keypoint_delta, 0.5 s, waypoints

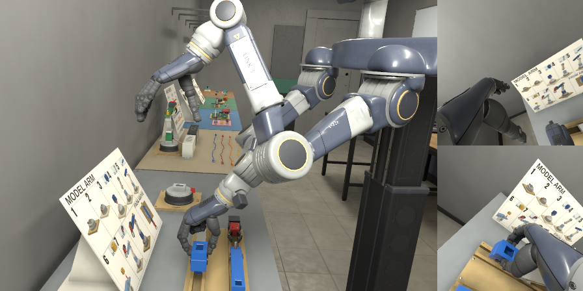R -23 463 764, 0 100 1, -100 0 2, 30, tips 15 23 124, 24 68 125, 7 68 125, -10 41 58, -22 41 53. L -98 135 747, 0 100 0, 100 0 10, 96, tips 15 12 123, 21 -106 124, 4 -106 125, -13 -107 122, -28 -104 102. Base. Camera 1378, 1 25 97, 100 -5 0

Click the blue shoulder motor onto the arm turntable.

R493466536485500504515499496t503529491i498486496m499485494r499502498l500501498 L500500501500500499500500499 B501501500
